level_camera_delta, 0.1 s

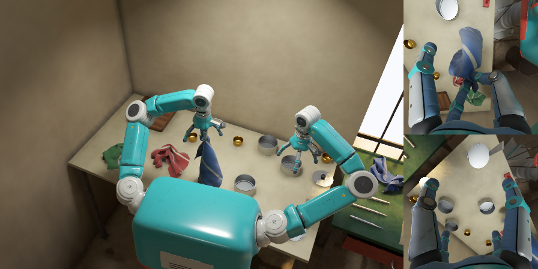R 377 1120 988, 0 100 0, -96 1 28, 126, tips 0 -73 123, 72 0 123, 0 72 123, -72 0 123. L 6 1105 1085, 0 100 -1, 24 -1 -97, 0, tips 0 10 121, 75 0 122, 0 -1 124, -75 0 122. Base. Camera 1460, 0 71 71, 100 0 0

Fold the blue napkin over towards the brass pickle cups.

R500500500 L500500500t500470475i500500500m500540447r500500500
